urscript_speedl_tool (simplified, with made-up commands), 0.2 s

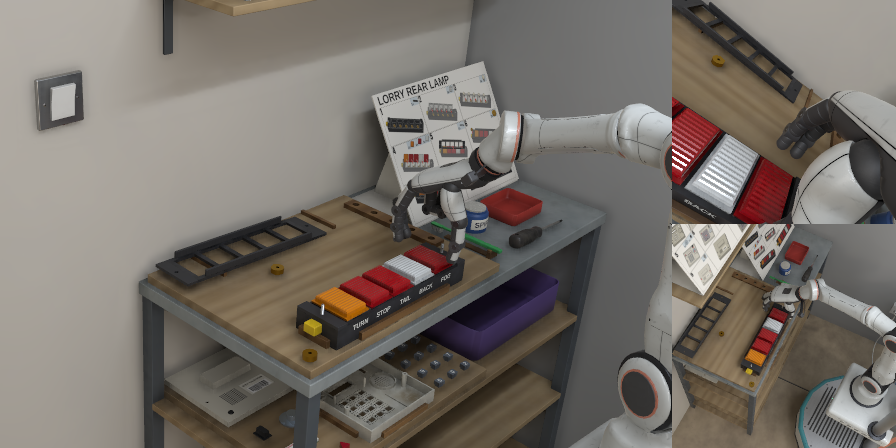R 238 867 1690, -3 100 0, -75 -3 66, 95, tips 21 8 177, 34 125 178, 9 125 178, -15 59 91, -30 56 84. Camera 969, 3 45 89, 100 -7 0

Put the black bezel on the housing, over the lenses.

speedl(in_tool([0.120, 0.137, -0.037, -0.02, 0.00, 0.05]), a=5)
rq_move(61)
set_thumb([0.000, 0.000, 0.000])
set_index([0.000, 0.000, 0.000])
set_middle([0.000, 0.000, 0.000])
set_ring([0.001, -0.006, 0.004])
set_little([0.000, 0.000, 0.000])
